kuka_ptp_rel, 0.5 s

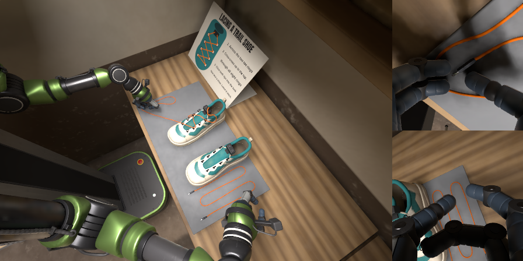R joints 46 3 107 65 -98 69, 513 -432 240, 62 2 -78, -27 -93 -24, 0, tips 0 -11 146, 12 18 147, -12 -21 98. L joints 0 -20 102 34 -57 121, 369 172 10, 0 0 -100, 70 -72 0, 14, tips 0 16 129, 12 -15 130, -12 -15 130. Torso joints 743. Base. Camera 356 -367 800, 19 36 -91, 88 -47 0

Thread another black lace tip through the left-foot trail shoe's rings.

L: GRIP(4.8)
L: SET_thumb({thumb_x 0.0, thumb_y -4.9, thumb_z -0.6})
L: SET_index({index_x 0.0, index_y 5.8, index_z -0.1})
L: SET_middle({middle_x 0.0, middle_y 5.3, middle_z -0.1})
